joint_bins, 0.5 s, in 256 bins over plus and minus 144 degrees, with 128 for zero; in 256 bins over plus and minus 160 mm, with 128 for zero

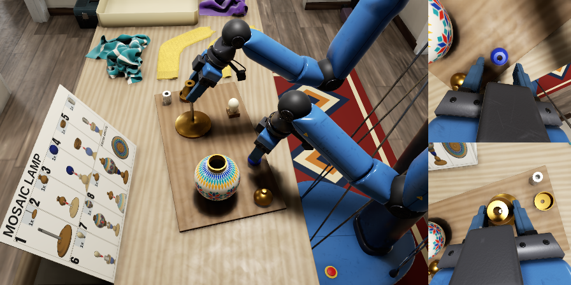R joints -2 10 115 1 -91 -1, 587 -194 161, 56 3 -82, 6 -100 0, 48. L joints -37 -1 119 1 -101 -2, 393 -24 83, 23 -18 -96, -63 -78 0, 56. Torso joints 635. Base. Camera 545 563 848, -2 -63 -78, -100 4 0

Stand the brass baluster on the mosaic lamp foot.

128 127 126 128 131 128 105 128 128 128 128 128 128 153 128 128 128 128
